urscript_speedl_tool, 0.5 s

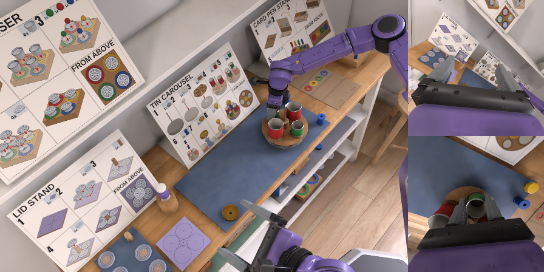R 100 1077 918, -15 99 4, 21 0 98, 41. L -36 695 296, -72 26 65, 51 -44 74, 94. Camera 1173, -12 79 61, 99 15 0

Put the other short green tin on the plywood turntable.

speedl(in_tool([0.000, 0.000, 0.002, 0.00, 0.00, 0.00]), a=5) # right
rq_move(117) # right
speedl(in_tool([0.000, 0.000, 0.000, 0.00, 0.00, 0.00]), a=5) # left
rq_move(0) # left
